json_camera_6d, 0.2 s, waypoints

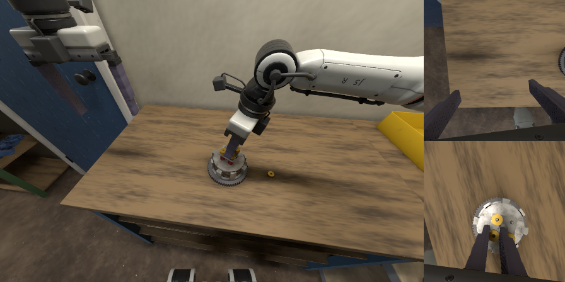R 58 31 434, -17 61 78, 52 -61 60, 18. L -270 -82 363, 0 70 72, 100 0 0, 128. Base. Head 0 46. Camera 455, 0 -70 -72
{"right": {"position": [0.058, 0.031, 0.434], "rotation": [-0.833, -0.510, 0.212, 0.524, -0.609, 0.595], "gripper": 0.018}, "left": {"position": [-0.270, -0.082, 0.363], "rotation": [-0.001, -0.717, 0.697, 1.000, -0.001, 0.001], "gripper": 0.128}, "base": [0.000, 0.000, 0.000], "head": [-0.001, 0.799]}

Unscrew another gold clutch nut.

{"right": {"position": [0.060, 0.029, 0.434], "rotation": [-0.443, -0.764, 0.470, 0.892, -0.324, 0.315], "gripper": 0.023}, "left": {"position": [-0.270, -0.082, 0.364], "rotation": [-0.002, -0.717, 0.697, 1.000, -0.001, 0.001], "gripper": 0.128}, "base": [0.000, 0.000, 0.000], "head": [-0.001, 0.796]}
